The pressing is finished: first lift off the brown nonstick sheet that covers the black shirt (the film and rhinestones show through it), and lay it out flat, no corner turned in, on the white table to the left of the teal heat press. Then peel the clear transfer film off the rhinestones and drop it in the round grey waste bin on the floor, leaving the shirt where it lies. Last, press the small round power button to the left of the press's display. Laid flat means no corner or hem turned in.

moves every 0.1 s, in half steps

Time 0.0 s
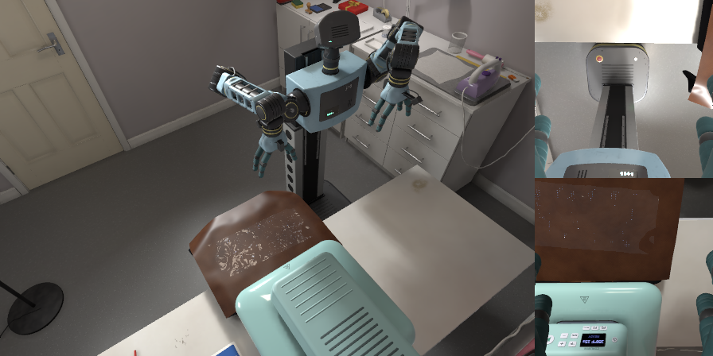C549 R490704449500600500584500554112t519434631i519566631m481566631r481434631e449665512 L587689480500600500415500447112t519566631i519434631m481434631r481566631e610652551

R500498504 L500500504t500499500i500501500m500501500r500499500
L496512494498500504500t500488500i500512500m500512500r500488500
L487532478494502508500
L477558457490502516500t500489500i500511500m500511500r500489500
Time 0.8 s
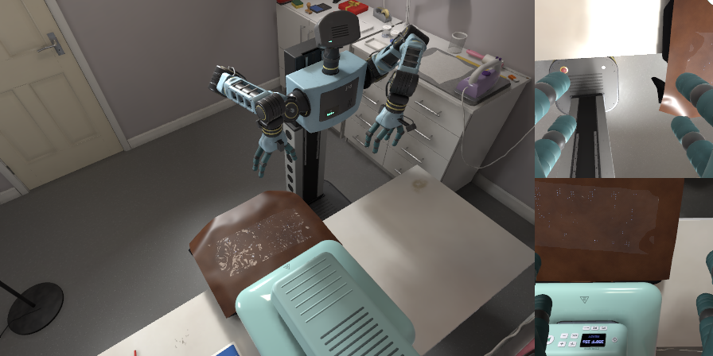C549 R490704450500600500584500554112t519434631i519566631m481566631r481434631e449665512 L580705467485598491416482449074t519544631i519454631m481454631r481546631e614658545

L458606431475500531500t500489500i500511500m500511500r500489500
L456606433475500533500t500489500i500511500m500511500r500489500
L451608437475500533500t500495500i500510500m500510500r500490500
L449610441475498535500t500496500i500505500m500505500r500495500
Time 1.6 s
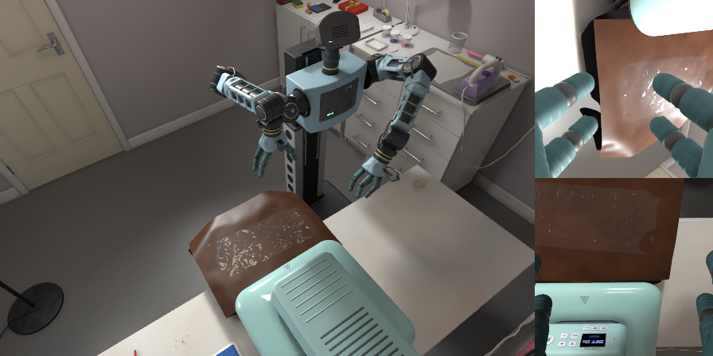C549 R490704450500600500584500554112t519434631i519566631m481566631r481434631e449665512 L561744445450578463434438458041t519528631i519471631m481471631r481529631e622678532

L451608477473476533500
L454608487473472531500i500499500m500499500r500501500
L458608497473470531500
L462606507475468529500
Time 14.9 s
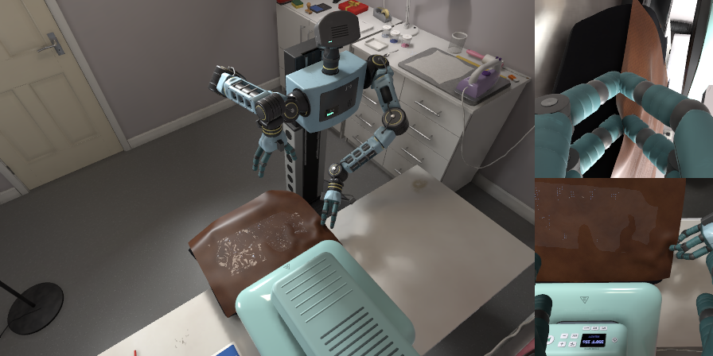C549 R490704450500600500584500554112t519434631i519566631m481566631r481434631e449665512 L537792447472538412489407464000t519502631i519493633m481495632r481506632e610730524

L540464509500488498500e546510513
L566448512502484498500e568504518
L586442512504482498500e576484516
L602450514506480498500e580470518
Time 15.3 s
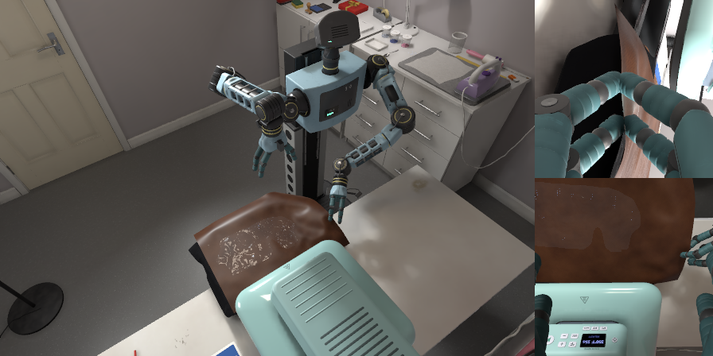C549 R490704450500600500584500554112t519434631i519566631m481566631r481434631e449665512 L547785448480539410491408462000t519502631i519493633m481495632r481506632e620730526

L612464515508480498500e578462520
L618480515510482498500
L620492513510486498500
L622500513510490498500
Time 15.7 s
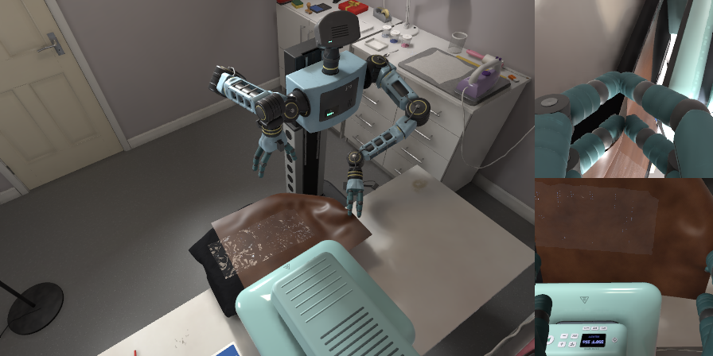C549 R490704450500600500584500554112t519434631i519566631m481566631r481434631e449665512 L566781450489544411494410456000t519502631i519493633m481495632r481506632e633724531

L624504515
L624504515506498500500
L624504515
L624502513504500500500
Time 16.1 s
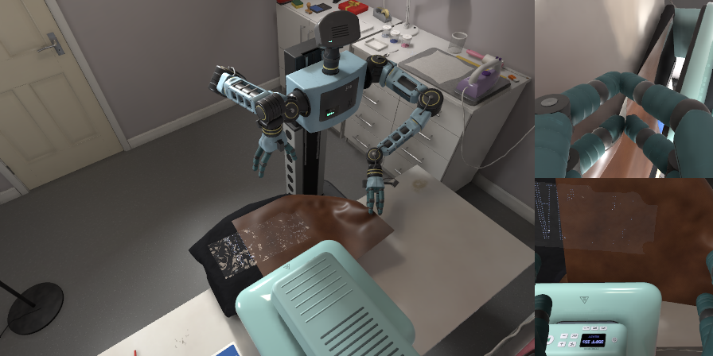C549 R490704450500600500584500554112t519434631i519566631m481566631r481434631e449665512 L584782452491547412495412453000t519502631i519493633m481495632r481506632e647720539

L624502513
L624500513
L622500513502498500500
L618498513
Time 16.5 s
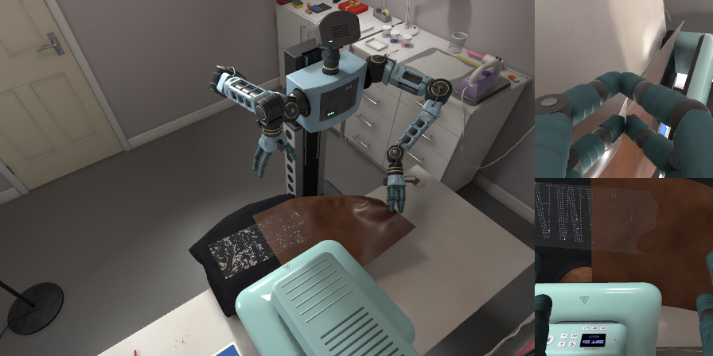C549 R490704450500600500584500554112t519434631i519566631m481566631r481434631e449665512 L607782454491549413495413452000t519502631i519493633m481495632r481506632e657716551

L610498513
L596498512502500500500
L578496510
L550496507
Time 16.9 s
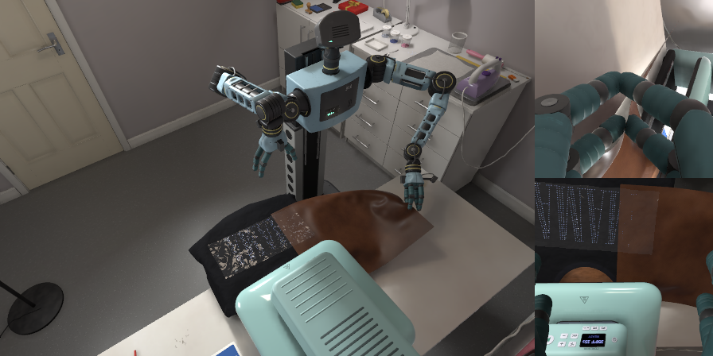C549 R490704450500600500584500554112t519434631i519566631m481566631r481434631e449665512 L624782456491550414495413451000t519502631i519493633m481495632r481506632e662714560

hold
hold
hold
hold
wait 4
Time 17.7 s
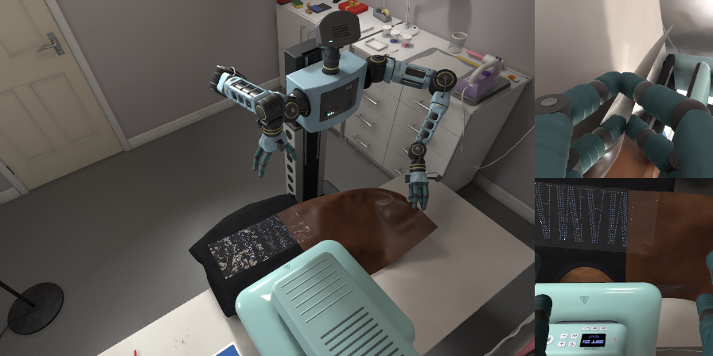C549 R490704450500600500584500554112t519434631i519566631m481566631r481434631e449665512 L627782456491550414495413450000t519502631i519493633m481495632r481506632e663714561

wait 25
L526508505
L552516507
L578524510
L592526510
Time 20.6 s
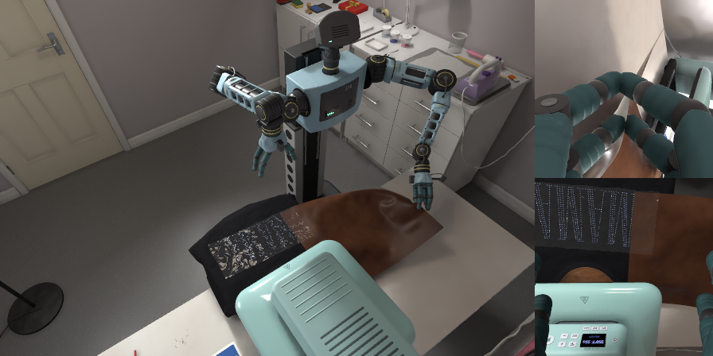C549 R490704450500600500584500554112t519434631i519566631m481566631r481434631e449665512 L633784457491550414495413450000t519502631i519493633m481495632r481506632e664716564

L598530512
L600530512
L600530512
L600530512
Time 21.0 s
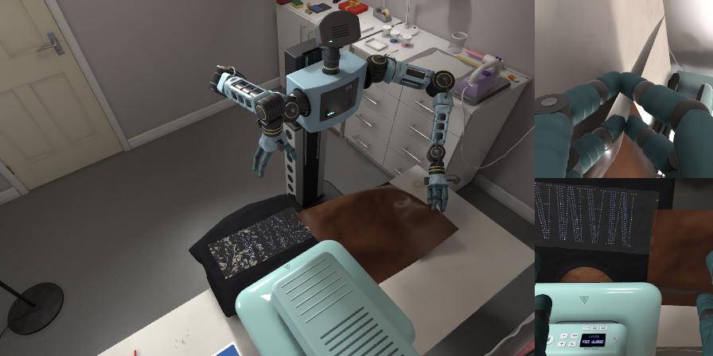C549 R490704450500600500584500554112t519434631i519566631m481566631r481434631e449665512 L650789458491550414495413450000t519502631i519493633m481495632r481506632e665721570

L602530514
L602532514
L602532514
L602532512
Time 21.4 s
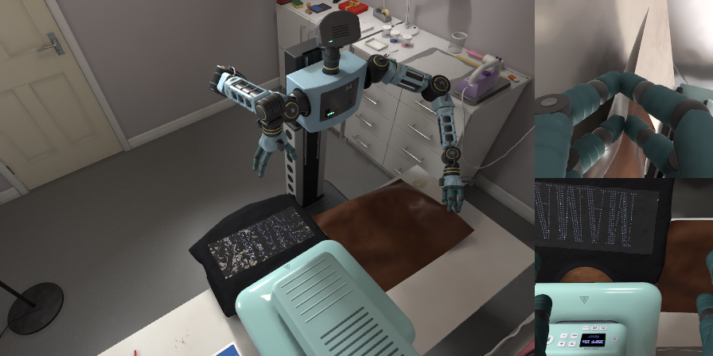C549 R490704450500600500584500554112t519434631i519566631m481566631r481434631e449665512 L667795460491550414495413450000t519502631i519493633m481495632r481506632e664730574

R500500502 L600530512
L600530512
L598530512
L594530512500498498500
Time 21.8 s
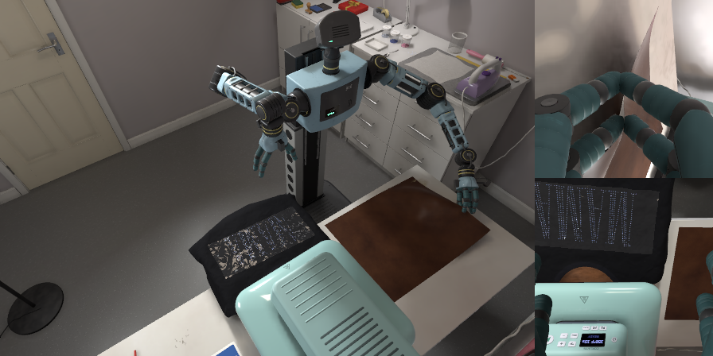C549 R490704450500600500584500554112t519434631i519566631m481566631r481434631e449665512 L682799462491550414495413450000t519502631i519493633m481495632r481506632e660737571

L582526510
L570520508
L546512507
L522506507
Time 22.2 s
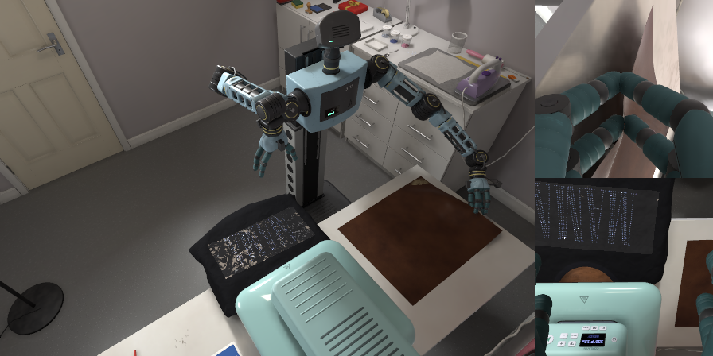C549 R490704450500600500584500553112t519434631i519566631m481566631r481434631e449665512 L697804463491550414495413451000t519502631i519493633m481495632r481506632e652741557

hold
hold
hold
hold
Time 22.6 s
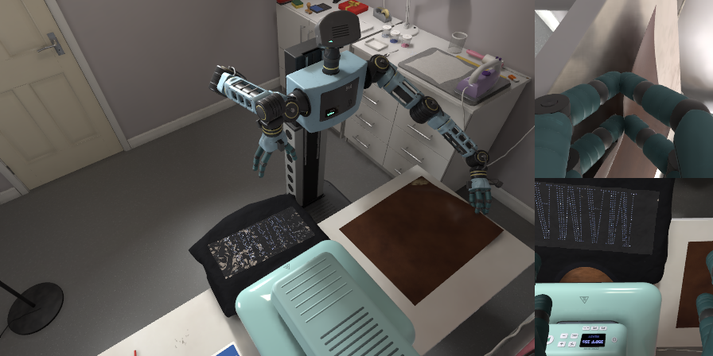C549 R490704450500600500584500554112t519434631i519566631m481566631r481434631e449665512 L698805464492550414495413450000t519502631i519493633m481495632r481506632e650741554

hold
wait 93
Lt500484489i500528481m500526482r500473482
Lt500501497i500508493m500506494r500494494
Lt500513499i500491498m500489499r500510498
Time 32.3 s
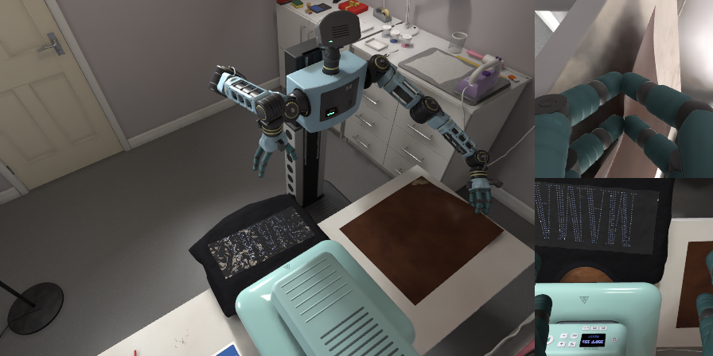C549 R490704450500600500584500554112t519434631i519566631m481566631r481434631e449665512 L698805464492550414495413450000t519505631i519493631m481494631r481507631e650741554

Lt500515500i500488499m500486499r500514499
Li500488501m500485501r500514500
Lm500492501r500508501
Lr500502500
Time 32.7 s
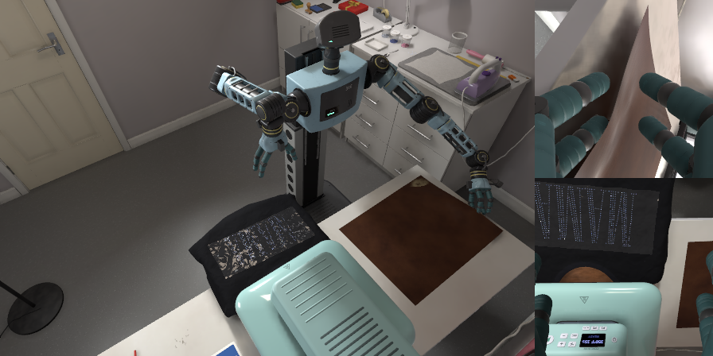C549 R490704450500600500584500554112t519434631i519566631m481566631r481434631e449665512 L698805464492550414495413450020t519518631i519482631m481481631r481520631e650741554

hold
Lm500501500r500499500
hold
hold
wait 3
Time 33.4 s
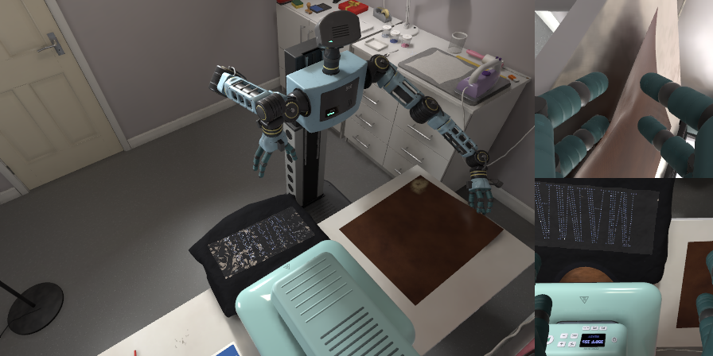C549 R490704450500600500584500554112t519434631i519566631m481566631r481434631e449665512 L698805464492550414495413450022t519519631i519481631m481481631r481519631e650741554

L502496520t500501500i500499500m500499500r500501500
L501496538t500504500i500496500m500496500r500504500
L501492562
L494490572
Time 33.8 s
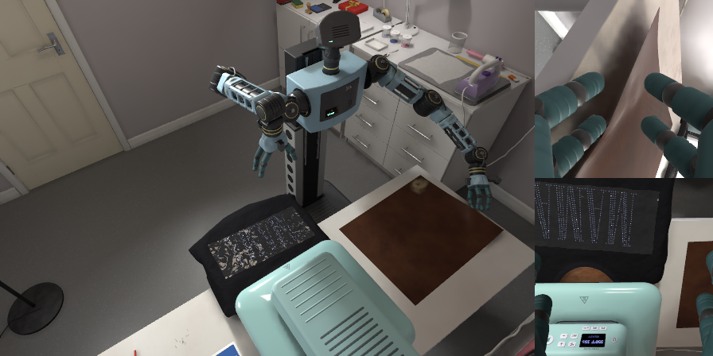C549 R490704450500600500584500554112t519434631i519566631m481566631r481434631e449665512 L698804470492550414495414450028t519522631i519478631m481478631r481522631e656741565

L493490558
L493492532498502502500
hold
hold
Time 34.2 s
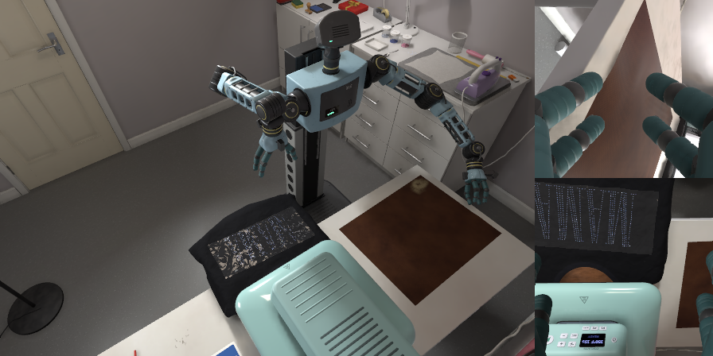C549 R490704450500600500584500553112t519434631i519566631m481566631r481434631e449665512 L697803475492550414495413451029t519523631i519477631m481477631r481523631e660739576

hold
hold
R500494504 L498494502
R498480502e502482498 L498480502e500482496
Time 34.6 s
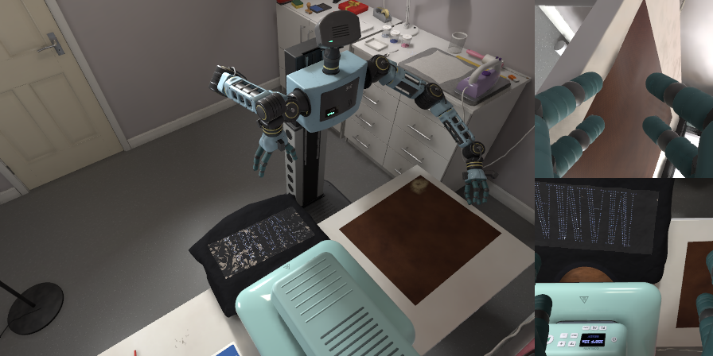C549 R490704450500600500584500554112t519434631i519566631m481566631r481434631e449665512 L697803475491549414495413451029t519523631i519477631m481477631r481523631e660739576

R498464502e502464498 L500462500e500464498
R498446502e502450498 L500444502e502448500
R498438502e504444498 L500436502e504442504
R500440502e502446498 L498440502e502444502
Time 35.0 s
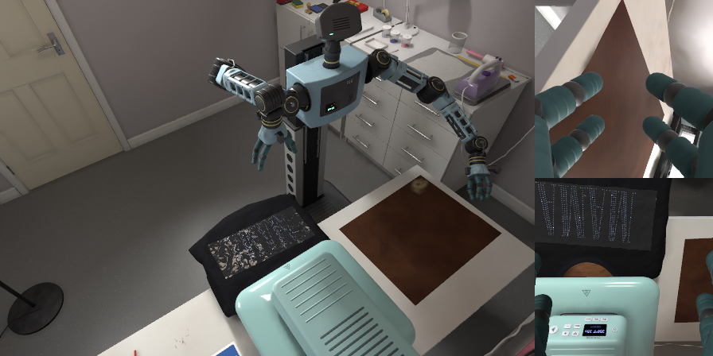C549 R490695450500600500584500553112t519434631i519566631m481566631r481434631e449658512 L697794475491550414495413451029t519523631i519477631m481477631r481523631e661732576

R500448502e500448498 L498448502e498448498
R500462502e496452498 L498462502e492458490
hold
hold
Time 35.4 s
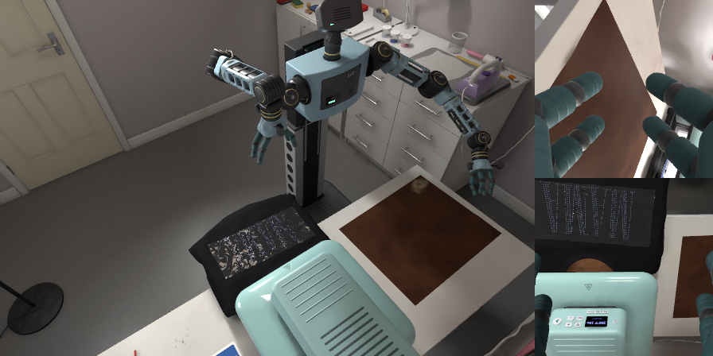C549 R490689450500600500585500553112t519434631i519566631m481566631r481434631e449650512 L697788475491549414495413451029t519523631i519477631m481477631r481523631e660724576

hold
hold
hold
R498516500498486502500t500509500i500491500m500491500r500509500 L474490503500504500500t500510500i500490500m500491500r500510500
R496532498496470504500t500512500i500488500m500488500r500512500 L448480505500508500500t500522500i500478500m500479500r500522500
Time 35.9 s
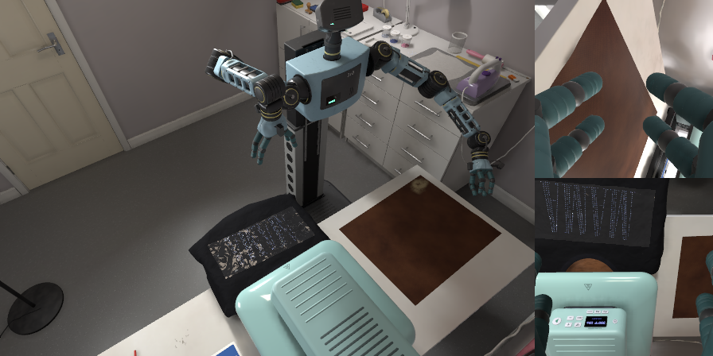C549 R490690449500600500584500555112t519436631i519564631m481564631r481436631e448650512 L696788475491549414495413451033t519525631i519476631m481476631r481524631e660724576

R494546498494458506500t500511500i500489500m500489500r500511500 L418468506500514500500t500528500i500471500m500471500r500529500
R492548496492456506500t500511499i500490499m500490499r500510499 L398462508498518500500t500521500
R492550496492454508500t500511500i500489500m500489500r500511500 L384458509498520500500
R494552496492456508500t500511500i500489500m500489500r500511500 L378456509498520502500
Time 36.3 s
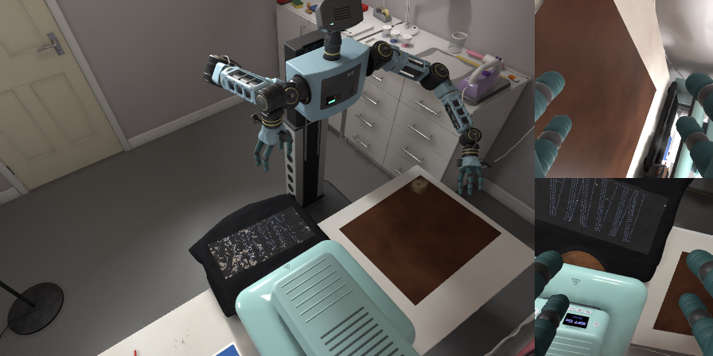C549 R489697449497600496570504571086t519450631i519552631m481552631r481448631e445655511 L684783476485549414491413451085t519551631i519450632m481450632r481550631e663719585

R494552496492456508500t500512500i500488500m500488500r500512500 L374456507498522502500
R494554496490456506500t500505500i500489500m500489500r500511500 L372458507496522502500
R494554496490454506500t500505500i500496500m500496500r500504500 L372460505496522502500
R494556496488454506500t500503500i500496500m500496500r500504500 L370462505496522502500
